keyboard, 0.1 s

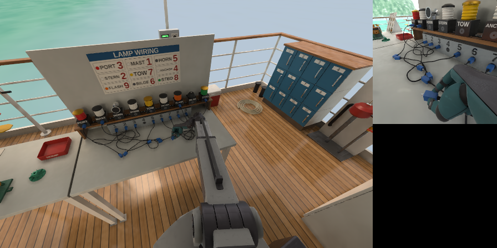R -87 777 643, -38 77 -51, -80 1 60, 0, tips 16 41 120, 16 66 123, 7 34 80, -8 28 67, -17 30 58. Base. Camera 836, 0 71 71, 100 0 0

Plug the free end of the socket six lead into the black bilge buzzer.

> d9 r9 w12 e6
